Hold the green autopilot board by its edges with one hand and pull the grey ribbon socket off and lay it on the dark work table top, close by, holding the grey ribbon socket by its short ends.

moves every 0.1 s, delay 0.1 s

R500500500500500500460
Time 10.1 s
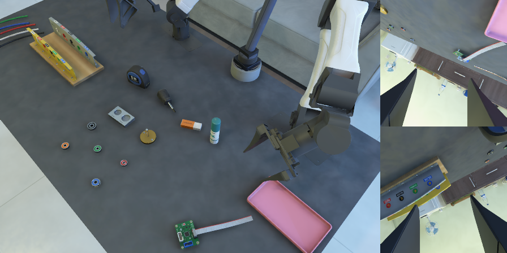C553 R437661471454562437555464424075 L537660341420555476543526414075

R502499495501500500460 L498501499502499500500
R506498488502499499460 L496502497506497499500
R511497477504498498500 L493503493511495498500
R514496469505498498500 L490502490515494498500
R515495463506498499500 L489501489517492497500
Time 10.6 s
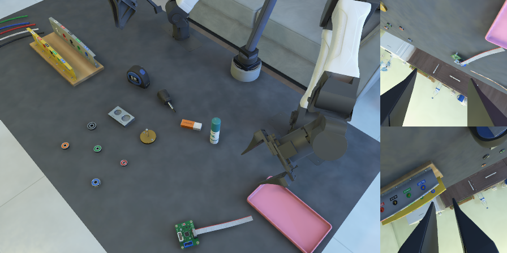C553 R442661464458567439556465425026 L534661339422559480548536420075

R514494463506499501500 L488502489518491497500
R513494463505499501500 L488503489518491496500
R514494462505499501500 L489504490519491496500
R515495461506499501500 L489503490519491495500
R515496460505499502500 L489503489519491495500
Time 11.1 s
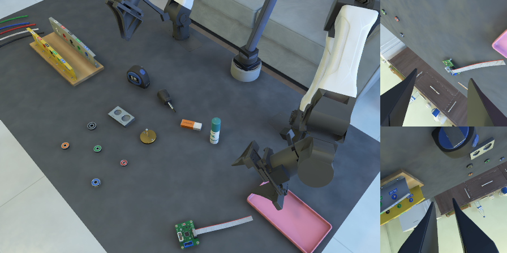C553 R450659447462574444559474424026 L529663334428568488561554442075

R514496460504499502500 L489503489518491494500
R514496459504499502500 L489504490518490494500
R514495459503499503500 L488504491517490493500
R515495459503499504500 L488504490517490493500
R516495460503498504500 L487504490517490492500
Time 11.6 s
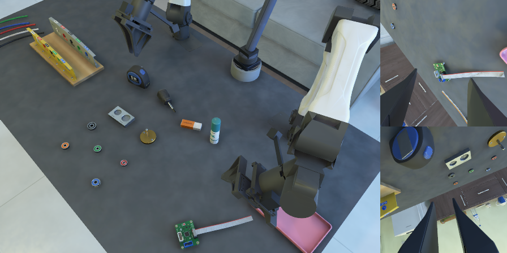C553 R457658430460577449562482424026 L524665329436577498573561469075

R517497458502498504500 L488504490517489492500
R518499459502497504500 L488505490516489492500
R518501460502497505500 L489505490516489491500
R515501460502498505500 L488505490516489491500
R514503459501498505500 L488506489516489490500
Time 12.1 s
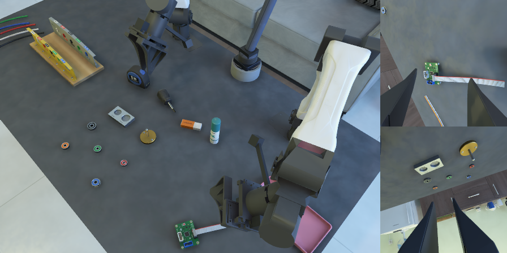C553 R465658412457576451567490426026 L518667324446584508584555499075

R514504458501498506500 L488506489515489490500
R513505458500498506500 L488506490515489489500
R513504458499497506500 L488506490514489489500
R511504459499497506500 L489506490514489488500
R511505460498497506500 L489506490513489487500
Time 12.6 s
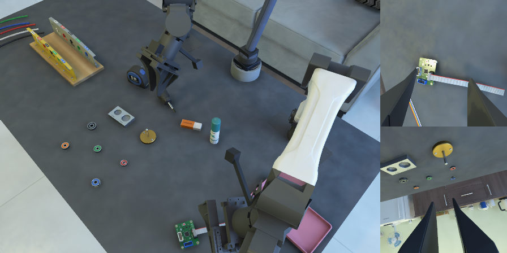C553 R471659393452571449570496429026 L513669319458588520589537526075

R511507461497497506500 L489506490513489487500
R510511462497497506500 L488507490512489487500
R508514460497497506500 L488508489512489486500
R505516461498498504500 L489509490511489486500
R502517464 L489509490510490487500
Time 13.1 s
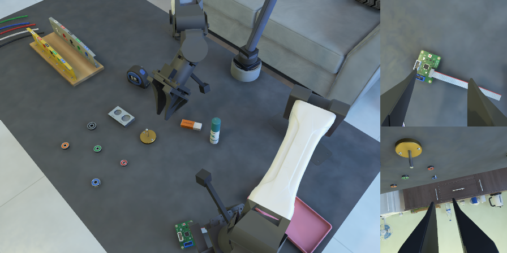C553 R476664377449565444573499432026 L508672314470591530588513546075

R501516471 L490512491507493490500
R501515479 L490516491504496495500
R499510487 L493515494
hold
hold
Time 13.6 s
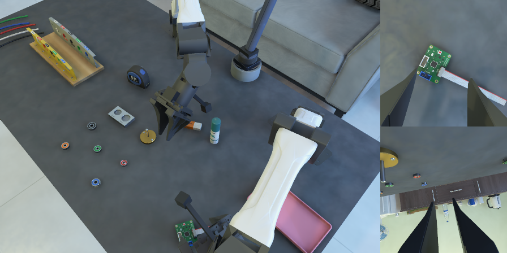C553 R476670367448565444573500432026 L504677310477591535584501554075

hold
L497506498500501499500
L496512496499501499500
L496518495498502500500
L496521494497502500500
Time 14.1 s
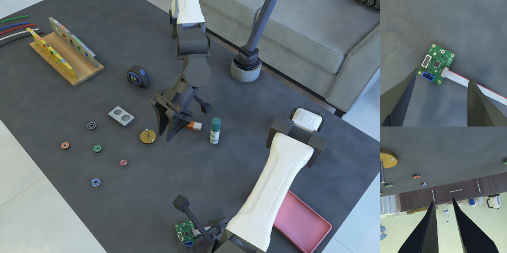C553 R476670367448565444573500432026 L503680309478591535585501553075

R499501497499500501500 L497521495
L498519497499501499500
L499515500
L499513501
L500511501500501500500
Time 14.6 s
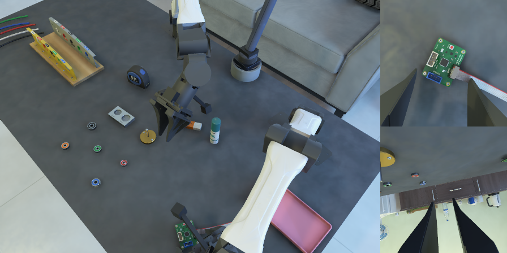C553 R476670366448564443573499432026 L502687307478592532586503552075

L501509501
hold
hold
hold
hold
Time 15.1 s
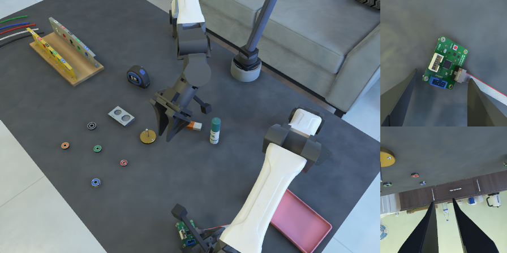C553 R476670366448564443573499432026 L502688307478592532586503551075

hold
L500497499
L501491499
L499488499
L500491499
L500493494
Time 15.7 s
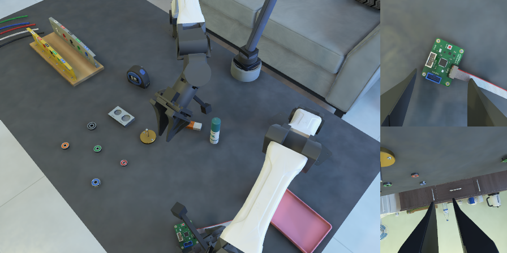C553 R476670366448564443573499432026 L502686307478592533586502552075

L501496491500502499496
L501504493500505499500
L501512498500506499500
L501515501500506499500
L500513503500505499500
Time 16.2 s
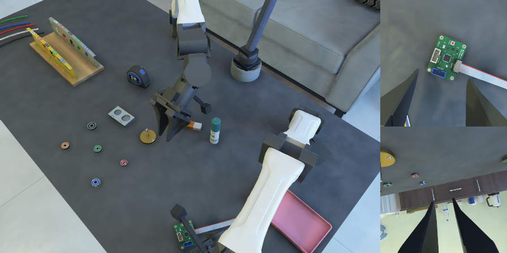C553 R476670366448564443573499432026 L502686305480592533589502546071

L498509503500504499500
L498506503
L498504502500502500500
hold
hold
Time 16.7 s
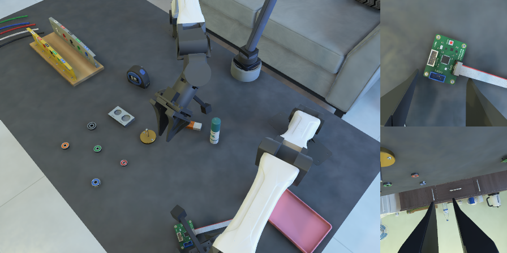C553 R476670366448564443573499432026 L501688305482592534590502543071

L500503500
L500503500500501499460
L499503501500501500460
L500502500500500500460
L499502502500501500490
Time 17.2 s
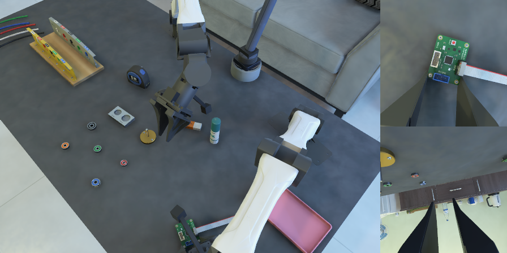C553 R476670366448564443573499432026 L501689305482592534591502542044

L499502502500501499490
L497497508500500499490
L492491515
L485489527499496499500
L477488535497491499500
L473488541497488500500
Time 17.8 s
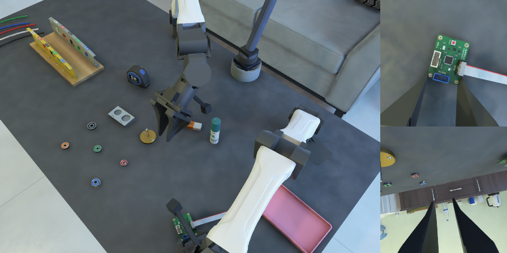C553 R476670366448564443573499432026 L499687311483592534590500544044

L471489541497487501500
L472494542498487501500
L474498542500487501500
L475499544501487502500
L477500544501488503500
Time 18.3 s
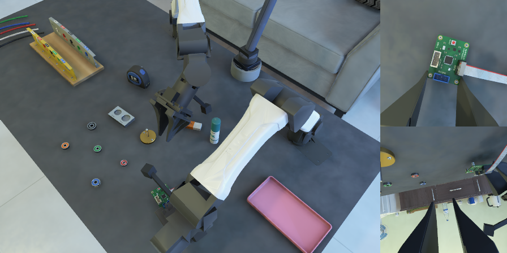C553 R476670366448564443573499432026 L484684332476594526578502562044

L479502540501490503500
L482504533502493502500
L486506522
L491506515
L495504508
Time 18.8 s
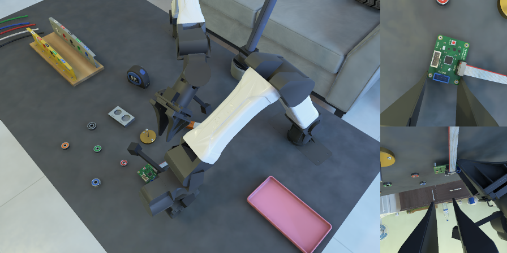C553 R476670366448564443573499432026 L476687347471592525570502572044

L497504505
L499504503
hold
hold
R495505499501500500500
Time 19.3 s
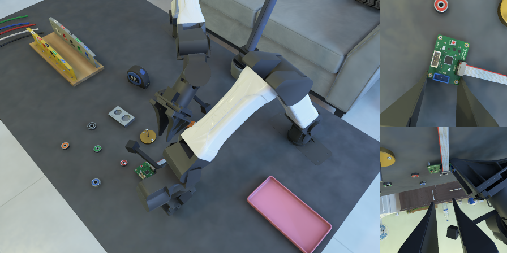C553 R476670366448564443573499432026 L474688348470592525570504572044

R490509498502501499500
R486514495502502498500
R484518492502503497500
R486520489502504496500
R489521486502504496500
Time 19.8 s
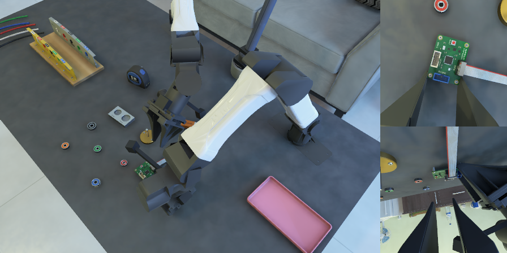C553 R471676364448568448571499429026 L474688348470592525570504572044

R493520483502503497500
R496519482502502498500
R498515485
R500512490
R500508494
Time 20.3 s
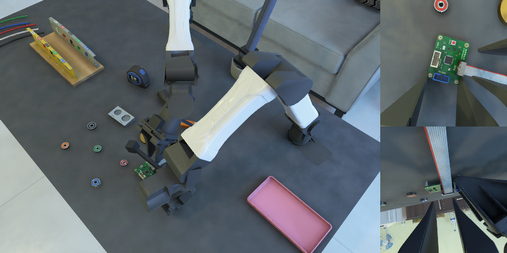C553 R469683357448570451569499427026 L474688348470592525570504572044

R499505495500501499500
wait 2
R499502500500500499500
hold
R500503500
hold
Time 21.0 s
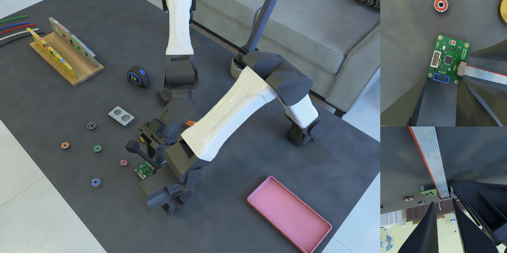C553 R469684356449570451568498427026 L474688348470592525570504572044

R499503499
R497503497501500500500
R496504495501500501500
R496506495
R496507497
R497506497
R498504498
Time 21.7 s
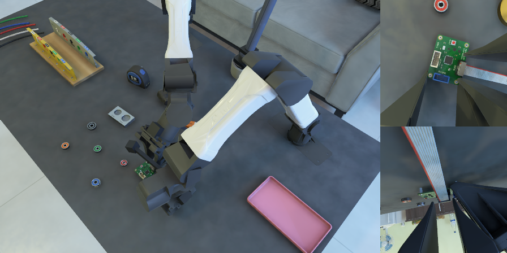C553 R468685354448570451568500427026 L474688348470592525570504572044

hold
R498502499
hold
R498502499500500500474
hold
hold
